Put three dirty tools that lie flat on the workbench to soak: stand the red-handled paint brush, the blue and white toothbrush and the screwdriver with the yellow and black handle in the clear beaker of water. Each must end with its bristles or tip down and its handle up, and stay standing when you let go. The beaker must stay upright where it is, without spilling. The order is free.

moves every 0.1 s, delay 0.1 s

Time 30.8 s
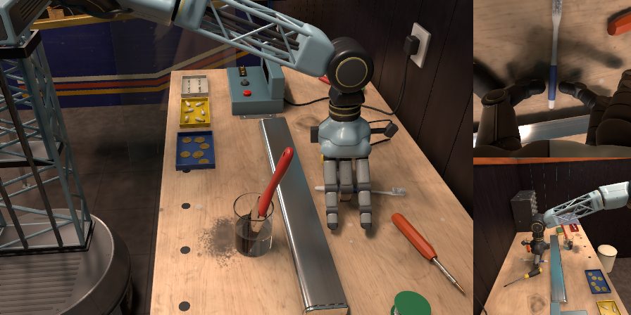C536 R557650429510599492491493401021t500477658i530625657m500521660r470621660e440546444

Rt500503500m500495500
Rt500504500m500495500
Rt500504500m500495500
Rt500504500m500495500
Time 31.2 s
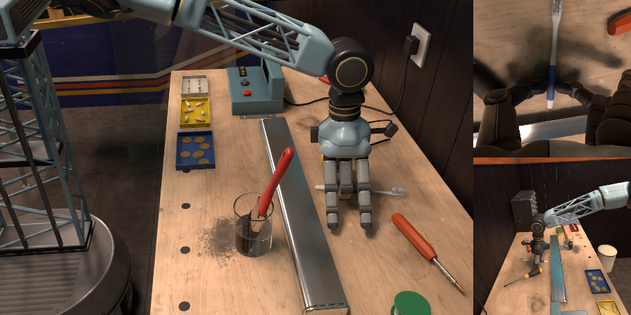C536 R557650429510599492491493401010t500480658i530625657m500514660r470621660e440546444

Rt500500499m500499500
R500501500t500501498i500497502m500497498r500502498
Rt500502498i500494505m500496497r500498501
Rt500503498i500493506m500495497r500496503
Rt500503499i500492506m500495498r500497503
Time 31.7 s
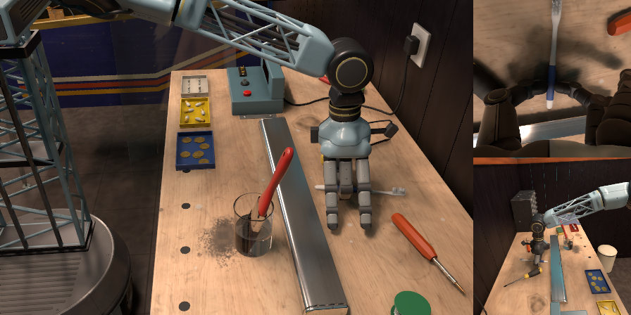C536 R557650429510599492491493401009t500481657i530621660m500513660r470619662e440546445

Ri500492506r500499501
R500501500i500492506
Ri500492505r500499501
hold
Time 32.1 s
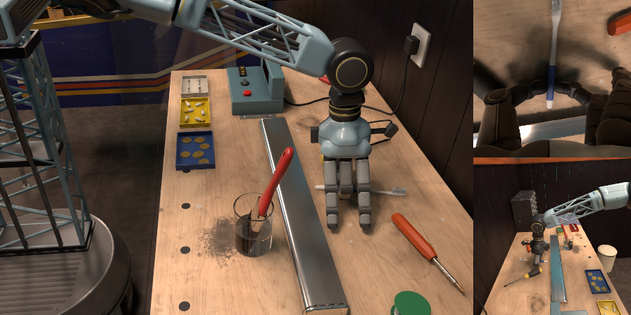C536 R557650429510599492491493401008t500481657i530612667m500513659r470614666e440546445

hold
Ri500497502
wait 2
R500494500
R500486501500499500500
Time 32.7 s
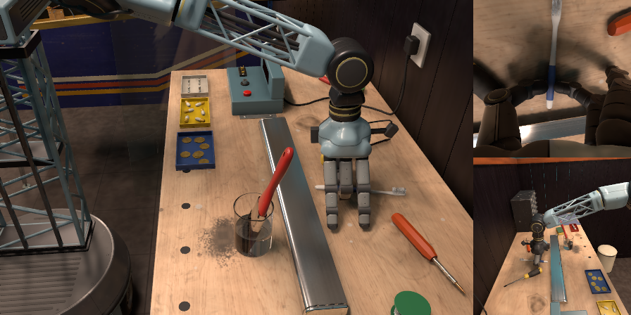C536 R557650429510599492491493401008t500481657i530604672m500513659r470613667e440546445

R500475503499494498500
R498469504497487496500t500504498i500497501m500495498r500498501
R495468502495482493500i500496502r500497502
R492473501493478492500i500495503r500496503
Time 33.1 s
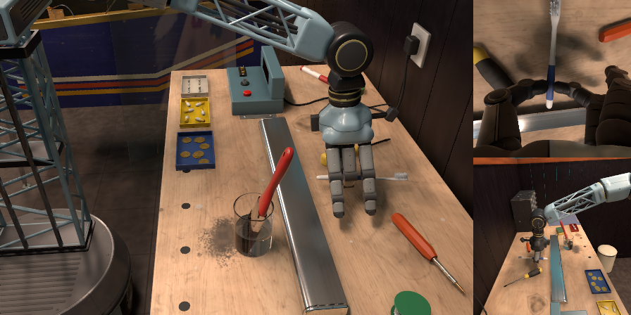C536 R557639430515598490504489401007t500481658i530602673m500512659r470611668e436530436

R489475500492476492500i500494503r500494504
R486475499491475492500r500496503
R483474498489475492500r500499501e476451482
R481474496488475492500e476450488
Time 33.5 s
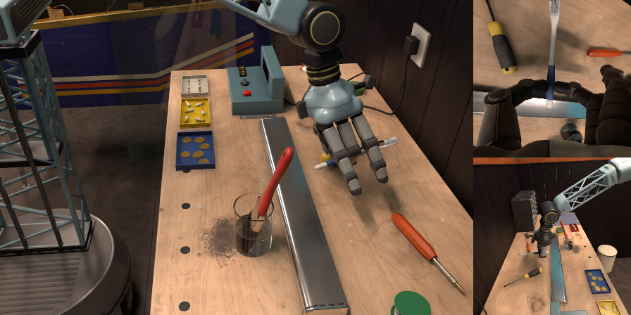C536 R552629429532594485536473411007t500481658i530596676m500512659r470607671e426509426

R479473495486475492500
R476473492485476493500
R475474492486478494500
R476477492486481495500
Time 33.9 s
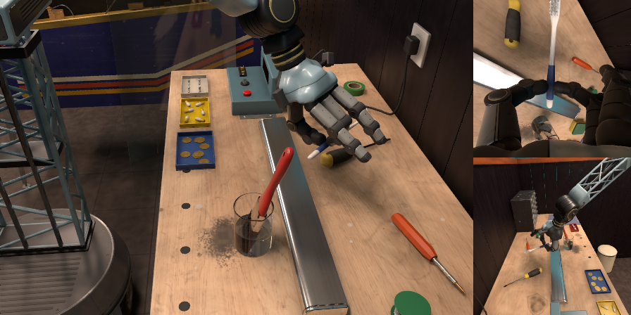C536 R544619427547586480558453434007t500481658i530596676m500512659r470606671e419492425

R478479492486483495500e484463510
R480481492487484496500e482473501
R480482492488486496500e477484486
R480483489488487496500e475489480
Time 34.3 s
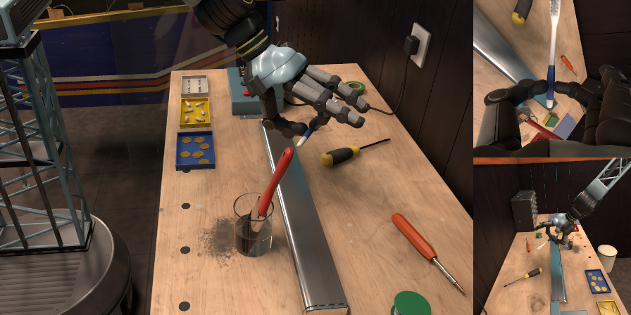C536 R534609423559578478569437463007t500481658i530596676m500512659r470606672e410477426

R479480489486486496500e472490479
R477478489483485495500e469491477
R474477485481484494500
R472477483479483494500
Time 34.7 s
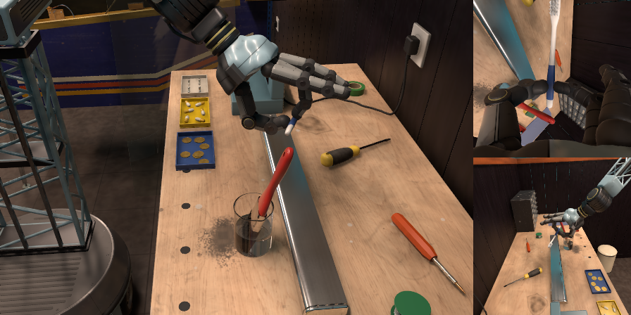C536 R525601419568569475569428493007t500481658i530596676m500512659r470606672e398472417

R471479482477484495500
R473479482475485494500
R475482482474485494500
R476485481474486495500e478499486
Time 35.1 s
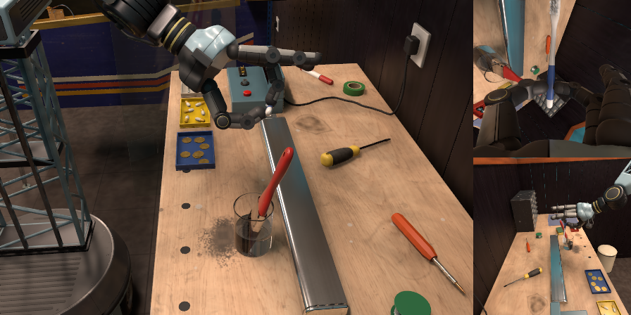C536 R513591411579554472561428534007t500481658i530596676m500512659r470606672e384468409

R479488480474488495500e483501488
R482490480473489495500e489504491
R486493482472490495500e496506493
R489495482472492495500e503509495
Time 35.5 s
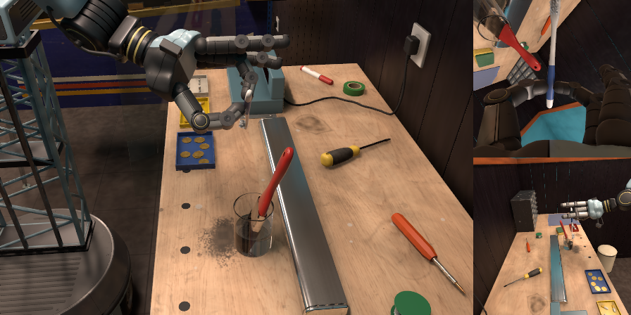C536 R503585403588537471546446570007t500481658i530596676m500512659r470606672e376467405

R492499484472493495500e508512495
R495502485473495495500e512516495
R499504485476496496500
R503506487480498496500
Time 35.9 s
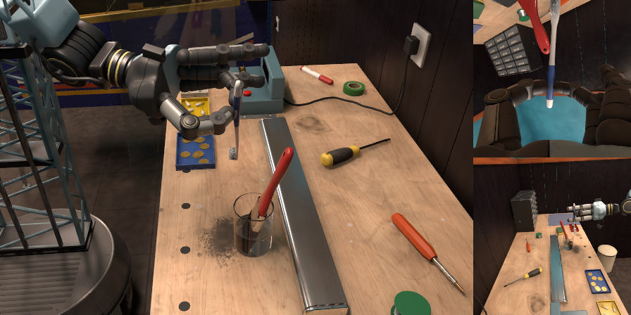C536 R500584396594519470534477591007t500481658i530596676m500512659r470606672e378471403

R507508491485499497500
R510510493490499498500
R509508496495500499500
hold
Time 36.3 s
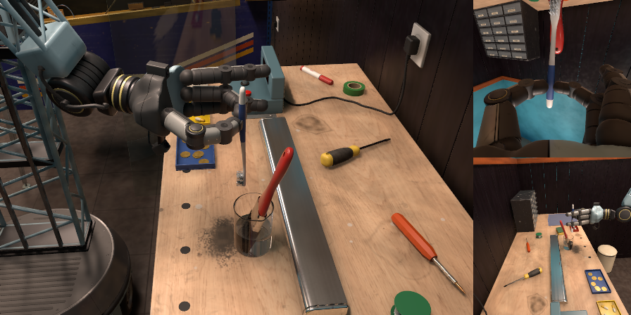C536 R503587392595508470530498595007t500481658i530596676m500512659r470606672e385479401

hold
R499500500500500500500
R500505500
R500512500
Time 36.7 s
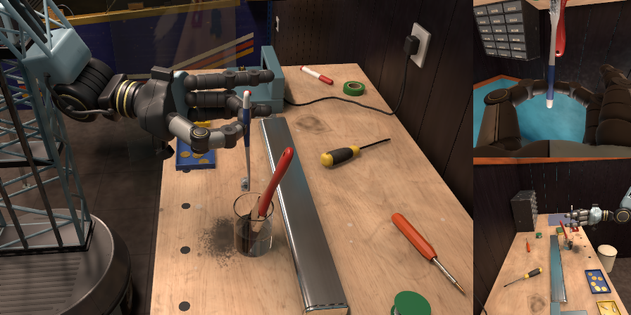C536 R504588391595508470530500595007t500481658i530596676m500512659r470606672e386481401

R499519500
R499524500
R500527502498500501500e509523493
R500528505495500502500e512524495
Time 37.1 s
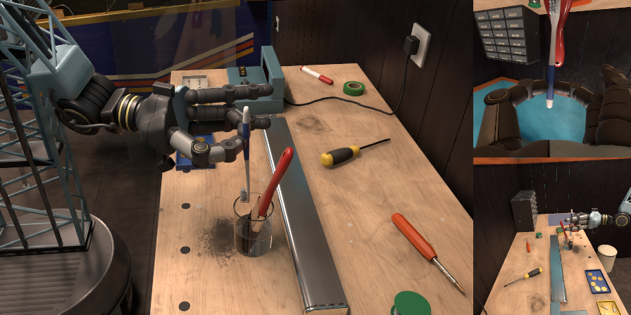C536 R504597391595508470530500595007t500481658i530596676m500512659r470606672e390490398

R501527508492500502500
R501527510490501503500
R502526511490501503500
R501523509491500503500
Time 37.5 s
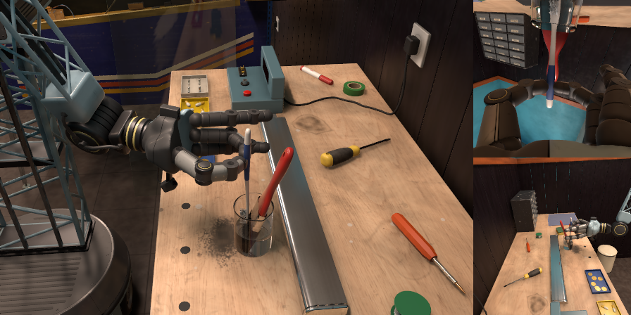C536 R504608394595508469530511595007t500481658i530596676m500512659r470606672e396497399

R500520506493500502500
R500516504496501501500
R501512503498501501500
R500507501
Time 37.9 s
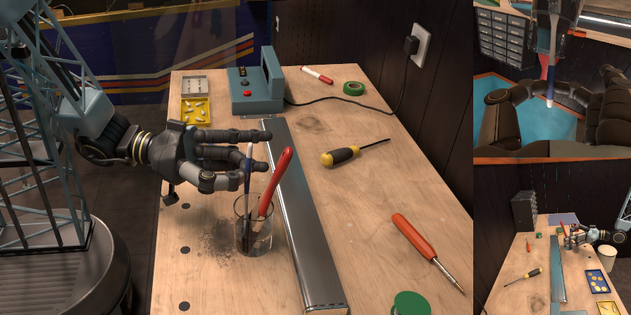C536 R505617397594507468530522593007t500481658i530596676m500512659r470606672e403505401

R499504500
hold
hold
hold
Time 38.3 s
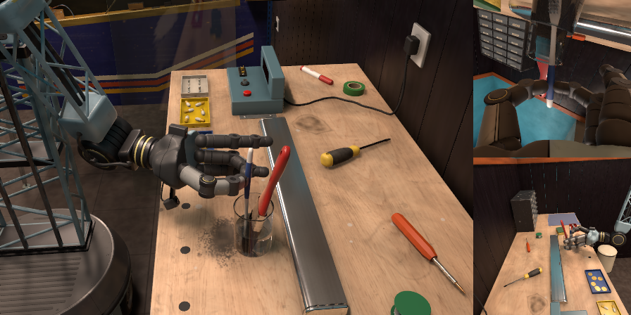C536 R505619397594507468530523593007t500481658i530596676m500512659r470606672e403506401

Rt500501501i500499500m500498501r500501499
Rt500487514i500498501m500515514r500497502
Rt500461522i500497502m500545523r500496502
Rt500436517i500496502m500557519r500493503
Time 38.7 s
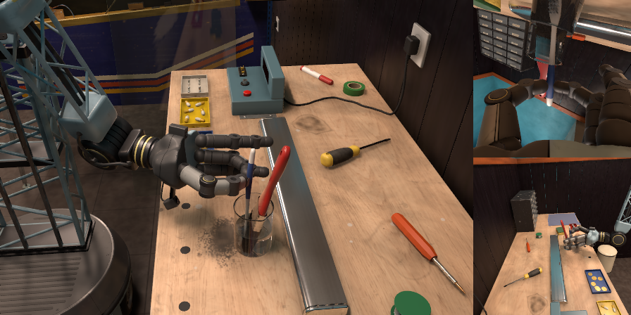C536 R505619397594507468530523593012t500479662i530595676m500514664r470604673e403506401

Rt500444506m500552506r500488504
Rt500461497m500533497r500491503
Rt500481495m500519495
Rt500492497m500513496
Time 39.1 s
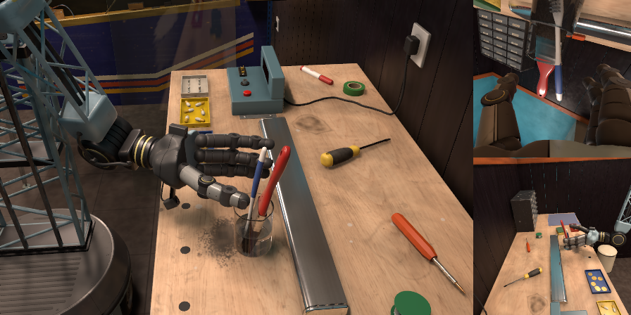C536 R505619397594507468530523593145t500413678i530591678m500581681r470591678e403506401

Rt500496498
R495498502t500501499i500496500m500499499r500496500
R487494505t500505499i500493500m500492500r500493500
R479487510t500509500i500491500m500489500r500491500e490487497
